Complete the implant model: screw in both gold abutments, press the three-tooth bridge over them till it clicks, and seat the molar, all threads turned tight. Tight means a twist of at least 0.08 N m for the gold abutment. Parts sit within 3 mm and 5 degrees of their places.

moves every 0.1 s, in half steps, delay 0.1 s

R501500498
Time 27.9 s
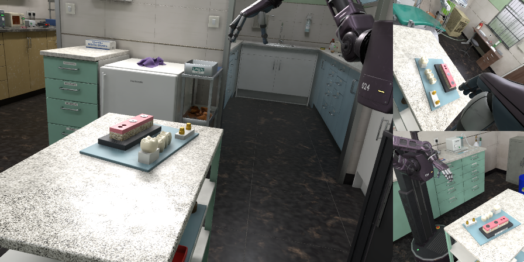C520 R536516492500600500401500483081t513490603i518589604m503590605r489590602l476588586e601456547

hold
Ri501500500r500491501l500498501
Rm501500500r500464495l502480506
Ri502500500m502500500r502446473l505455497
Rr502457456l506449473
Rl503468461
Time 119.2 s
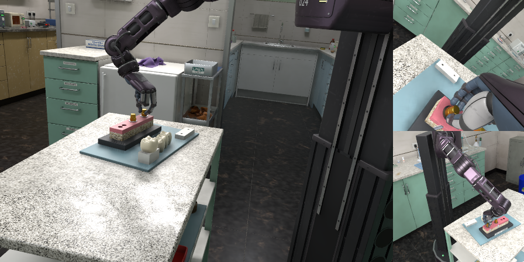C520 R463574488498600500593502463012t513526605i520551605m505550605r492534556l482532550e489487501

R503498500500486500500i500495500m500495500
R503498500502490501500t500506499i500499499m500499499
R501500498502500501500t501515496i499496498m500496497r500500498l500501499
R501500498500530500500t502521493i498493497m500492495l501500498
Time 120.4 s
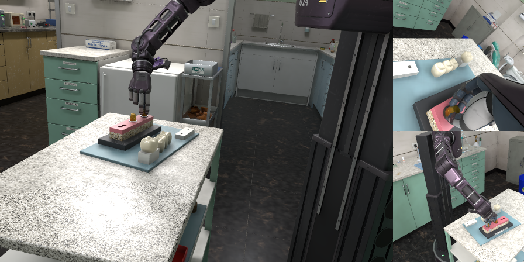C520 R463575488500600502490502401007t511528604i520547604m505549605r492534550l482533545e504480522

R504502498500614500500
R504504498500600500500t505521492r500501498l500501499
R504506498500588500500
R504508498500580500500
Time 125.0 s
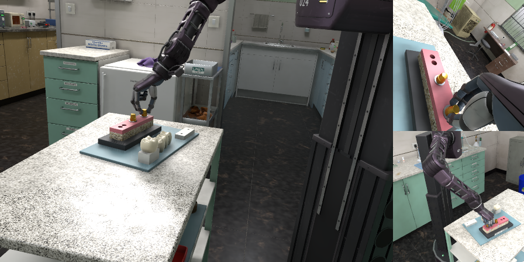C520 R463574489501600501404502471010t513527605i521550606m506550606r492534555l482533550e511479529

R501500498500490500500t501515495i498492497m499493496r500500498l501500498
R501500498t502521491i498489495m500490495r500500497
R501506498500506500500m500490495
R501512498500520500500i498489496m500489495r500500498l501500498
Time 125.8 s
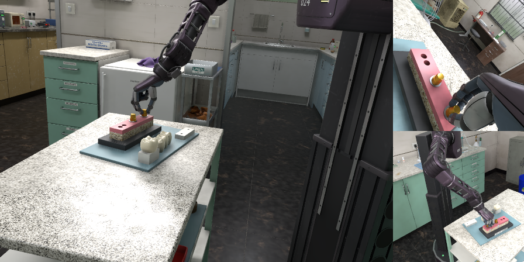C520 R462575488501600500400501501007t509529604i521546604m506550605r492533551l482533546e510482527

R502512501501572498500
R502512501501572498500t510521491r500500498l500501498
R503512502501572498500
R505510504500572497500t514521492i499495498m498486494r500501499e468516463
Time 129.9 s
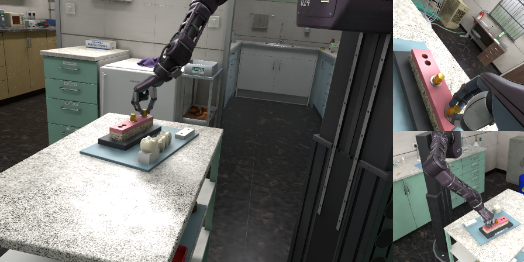C520 R463575488501600500400501502007t508529604i520546604m506551605r491534551l482533546e509482527

R502510501500584497500m499487494r500501498
R502510501501584498500t511520492i498494498r500501498
R503510502501582498500e467522460
R503510502501564498500t515519492m498486493r500501499l500501499
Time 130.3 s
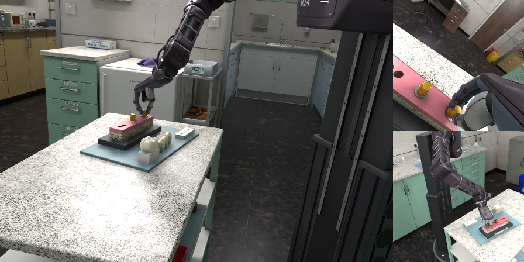C520 R462575488501600499413502550004t504531603i520544604m506551605r492535548l482534544e505486522

R505510504501536498500t517519492r500501499
hold
Rt520519492m499485493r500501499
hold
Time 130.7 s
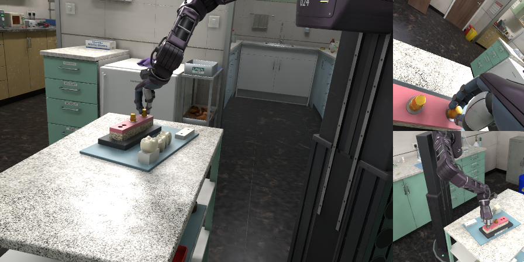C520 R462575488501600498431502572002t502532602i520543603m504551605r492536547l482535543e502488518

Rt516514495m501489495
R505506504t506505499i499499499m502496498
R505504504t500499500i500501500m501502500r500499500
R505498504t500496500i500503500m500503500
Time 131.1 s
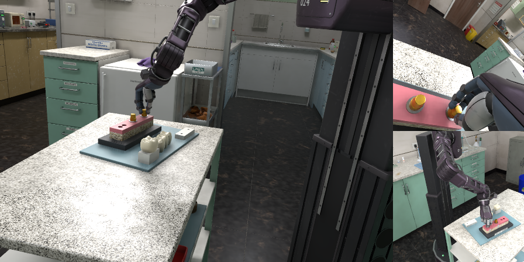C520 R462575488501600498431502572002t503532602i521543603m504552605r492536547l482535543e502488518

R505492504t500495500i501505500m500505500
R505476504t506481501i501521501m501517500r500500501l500500502
R506462495500500500500t507479502i501529500m501517500r500499505l500499503
R514456478502490501500t508484502i498523501m501512500r500499504l501498504
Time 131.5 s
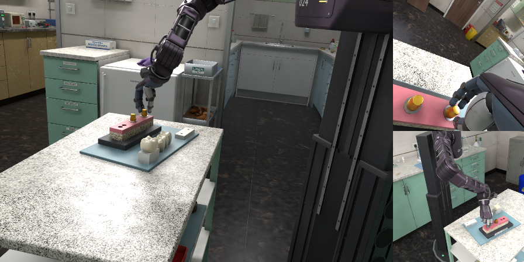C520 R463573488502600498431502573018t503525602i522551604m504559605r492535547l482535543e502487519

R524462458502478501500t505492501i498509500m501504500l501499504
R538478436502462501500t503497501i498499501r500500502l500500503
R548494419500452500500l500500502e490506487
R554504411500446500500t501500500r500500502e480512473
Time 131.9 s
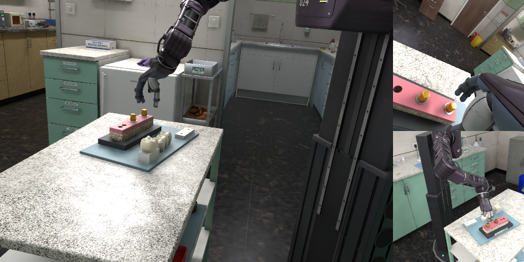C520 R467566481501600499421501562050t511508604i520572605m505570605r492534552l482533548e503485520

R554506411502448501500r500500502l500500501e469508462
R545508424500458500500t501500500l500500501e465502456
R534508441500468500500r500500502e465496456
R521516466500482500500e477500470
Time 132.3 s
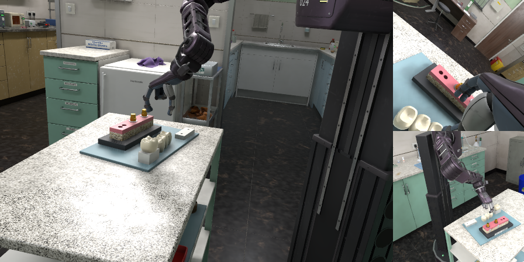C520 R478567462501600500404501529049t512508604i520570605m505570605r492534554l482533550e495486511

R511522486500492500500e490508483
R504516495
hold
R501500498
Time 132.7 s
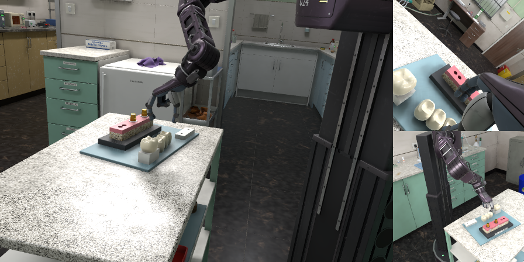C520 R480571459501600500403501523050t513508605i520570605m505570605r492534555l482533550e494487508

hold
hold
R501514498
R503530500
R503544500
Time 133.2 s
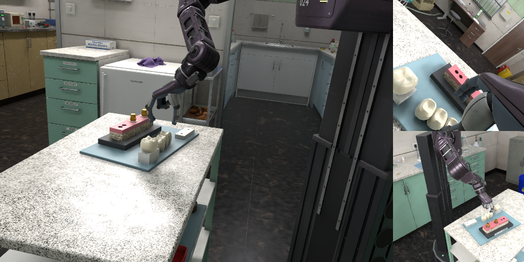C520 R480573459501600500403501523050t513508605i520570605m505570605r492534555l482533550e494488508

R501552498
R501546498
R501534498e500516487
R501518498e497506490
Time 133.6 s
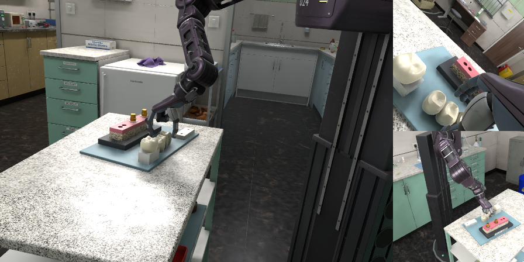C520 R480583459501600500403501523050t513508605i520570605m505571605r492534555l482533550e494494504

hold
hold
hold
Rt500505500i500495500m500495500
hold
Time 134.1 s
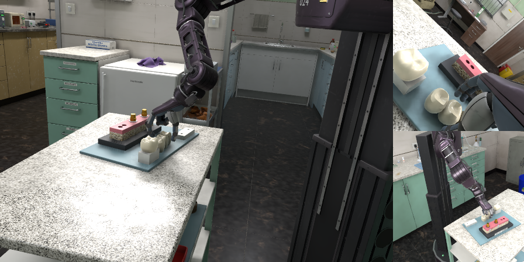C520 R480584460501600500403501523048t513509605i520569605m505570605r492534555l482533550e494495503

Rt500505500i500495500m500495500
Rt500504500i500495500m500495500
Rt500504500i500495500m500495500
Rt500504500i500495500m500495500
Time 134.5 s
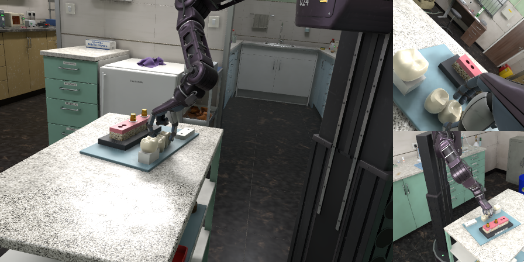C520 R480584460501600500403501523035t513515605i520562605m505563605r492534555l482533550e494495503

Rt500504500i500495500m500495500
Rt500504500i500495500m500495500
Rt500504500i500494500m500495500
Rt500502500i500494500m500495500
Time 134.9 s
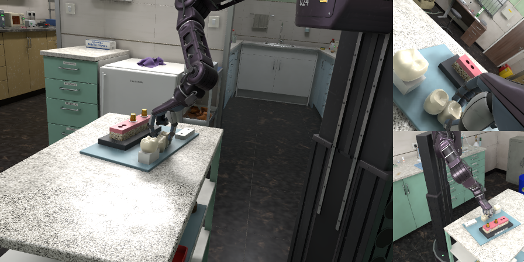C520 R480584460501600500403501523027t513518605i520558606m505558605r492534555l482533550e494495503

Rt500506499i500497499m500498499
Rt501515497i499495498m500495498r500500498l501500498
Rt502523493i499492497m500492496
Rt502523493i499490497m500491496r500500497
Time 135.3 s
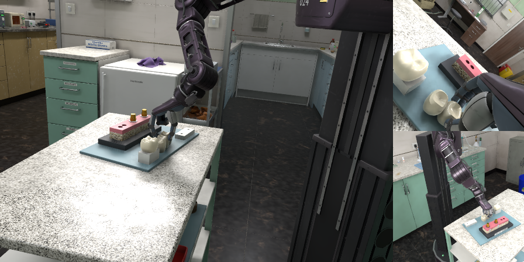C520 R480584460501600500403501523024t513519605i520556605m505556605r492534554l482533549e494495503

R501488498t502523493i498488497m499488496l500500498
R501470498m499488495r500500498
R500450500r500500498l500500498
R500430500500502500500i499488496r500500498l500500498
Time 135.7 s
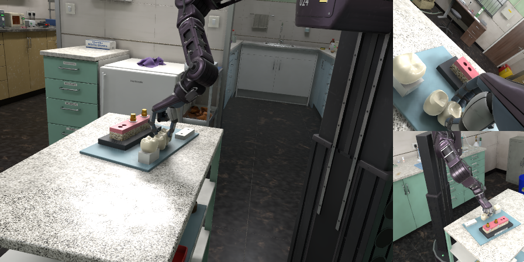C520 R480578460501600500403501523023t512520604i519556606m505556605r492534552l482533546e494492506

R500422500500504500500e491446516
R496420502500508500500r500500498l500501498e475424496
R484436515500510500500e483426502
R466460535500510500500e511454528
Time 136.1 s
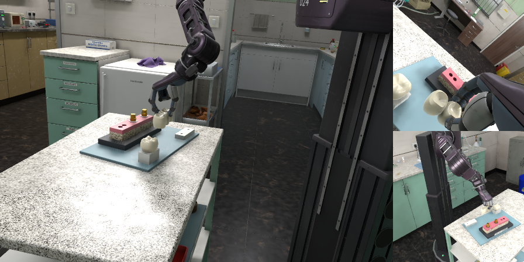C520 R479563461501600500404501527023t512520605i520555605m505556605r492534549l482534544e491479508

R449482554500510500500m500489496r500501498l500501499e537480558
R435496571500512500500e546494562
R434502575502512501500e545502554
R441502563502510501500
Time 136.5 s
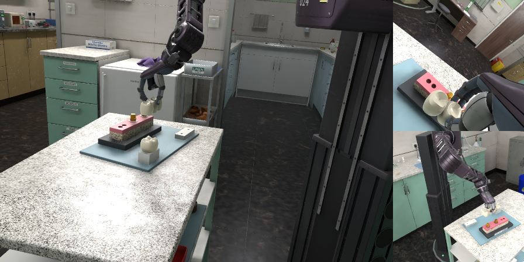C520 R468562472501600500406501534023t512520605i520555605m505556605r492535548l482535543e497476516

R458504543502506501500t503523492r499501499
R474510525
R489510512
hold
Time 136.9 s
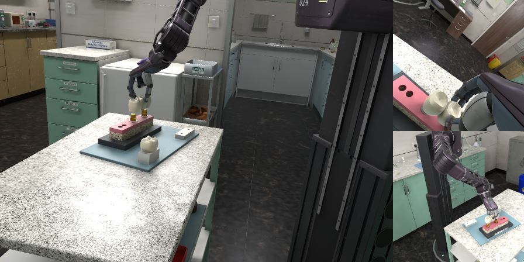C520 R460563481501600500407501538023t512521604i520555605m505556605r491536547l482535543e501476521

hold
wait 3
R504498495
hold
hold
